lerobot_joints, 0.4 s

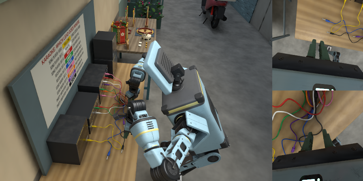R joints 131 44 -97 127 86 -91 121, 434 -183 862, 14 -11 -98, -61 -79 0, 30. L joints 144 70 -73 124 107 -109 58, 405 326 1058, 23 0 -97, 1 -100 0, 12. Torso joints 322. Base. Camera 312 1086 1934, 5 -80 -60, -99 -10 4
{"right_j1.pos": 130.9, "right_j2.pos": 43.9, "right_j3.pos": -96.7, "right_j4.pos": 127.0, "right_j5.pos": 85.5, "right_j6.pos": -90.7, "right_j7.pos": 120.8, "right_grip.pos": 27, "left_j1.pos": 144.5, "left_j2.pos": 69.6, "left_j3.pos": -73.1, "left_j4.pos": 124.0, "left_j5.pos": 106.8, "left_j6.pos": -108.6, "left_j7.pos": 57.8, "left_grip.pos": 10, "t1.pos": 321.7, "forward.pos": 0.0, "left.pos": 0.0, "turn_left.pos": 0.0}

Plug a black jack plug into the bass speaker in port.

{"right_j1.pos": 125.5, "right_j2.pos": 48.5, "right_j3.pos": -100.5, "right_j4.pos": 127.5, "right_j5.pos": 76.8, "right_j6.pos": -84.9, "right_j7.pos": 108.4, "right_grip.pos": 20, "left_j1.pos": 144.5, "left_j2.pos": 69.7, "left_j3.pos": -73.0, "left_j4.pos": 124.0, "left_j5.pos": 106.8, "left_j6.pos": -108.6, "left_j7.pos": 57.8, "left_grip.pos": 10, "t1.pos": 321.5, "forward.pos": 0.2, "left.pos": 0.0, "turn_left.pos": 0.0}
